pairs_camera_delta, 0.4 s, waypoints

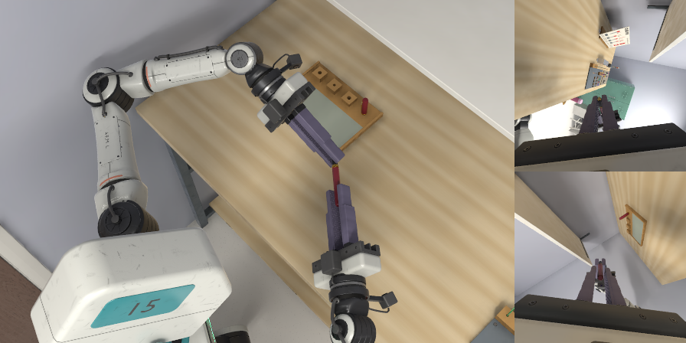R 151 43 1265, -4 -89 46, -58 40 71, 20. L 148 -27 1302, 67 74 -5, 43 -43 -79, 9. Camera 1404, -8 -46 -89

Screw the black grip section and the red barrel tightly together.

R: position x=+0 y=+0 z=+0 rotation rx=+1.8 ry=+41.4 rz=-21.6 | L: position x=+0 y=+0 z=+0 grip=-9
